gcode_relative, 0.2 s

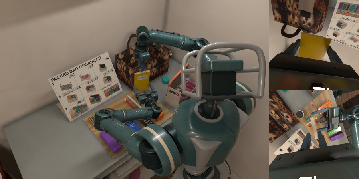R 518 -56 347, 1 -1 -100, -97 26 -1, 25. L 507 -59 205, 96 -28 -1, 28 96 -1, 89. Base. Camera -213 490 1102, 58 -40 -72, -56 -83 1

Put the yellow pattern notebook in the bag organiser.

T1 G91 G1 X-3.2 Y-3.0 Z-17.4 A0.1 B0.2 C-0.8 S27.9
T2 G91 G1 X0.0 Y0.0 Z0.0 A0.0 B0.0 C0.0 S79.5
